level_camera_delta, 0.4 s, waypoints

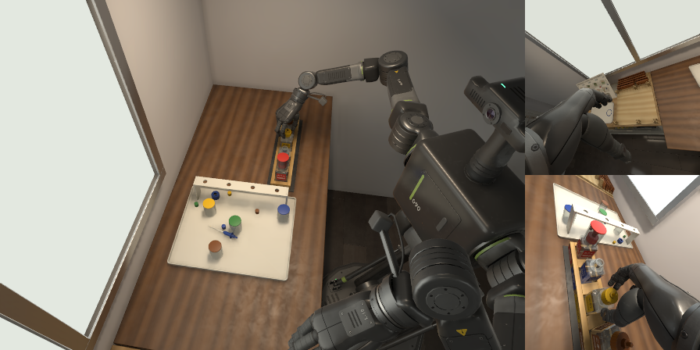R 104 1029 1026, 0 100 0, -77 0 -64, 44, tips 15 18 124, 24 77 125, 7 76 125, -10 40 64, -21 39 58. L 106 593 141, 0 100 0, 96 0 28, 96, tips 15 12 123, 21 -106 124, 4 -106 125, -13 -107 122, -28 -104 102. Base. Camera 1154, 0 79 61, 100 0 0

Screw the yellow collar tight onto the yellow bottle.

R499499500501395500499t500500500i500499500m500499500r500500502l500500501 L499501499500500500500 B500500500
